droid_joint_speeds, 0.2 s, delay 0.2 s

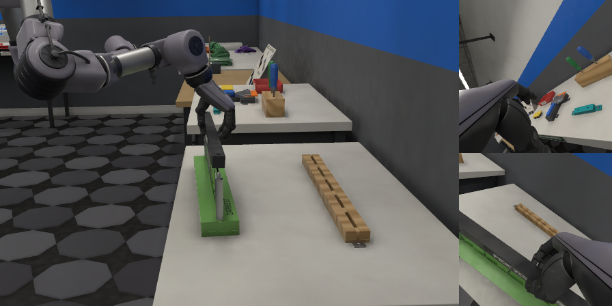R joints -19 40 121 26 -73 46, 373 -398 165, -15 21 -97, 90 -36 -22, 21, tips 15 30 123, 22 66 125, 5 65 125, -12 64 121, -31 61 109. L joints 5 2 93 -31 -29 26, 599 334 227, 55 25 -80, -80 -11 -59, 96, tips 15 12 123, 26 -105 124, 5 -106 125, -16 -106 122, -40 -102 103. Torso joints 643. Base. Camera -255 -1471 472, 51 81 -28, 84 -54 -2

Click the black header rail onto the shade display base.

[0.02, -0.04, -0.04, -0.02, 0.01, -0.04, 0.93, 0.000, 0.000, 0.000, 0.000, 0.000, 0.000, 0.000, 0.000, 0.000, 0.000, 0.000, 0.000, 0.000, 0.000, 0.000, 0.00, 0.00, 0.00, 0.00, 0.00, 0.00, 0.00, 0.000, 0.000, 0.000, 0.000, 0.000, 0.000, 0.000, 0.000, 0.000, 0.000, 0.000, 0.000, 0.000, 0.000, 0.000, 0.000, 0.000, 0.000, 0.00]
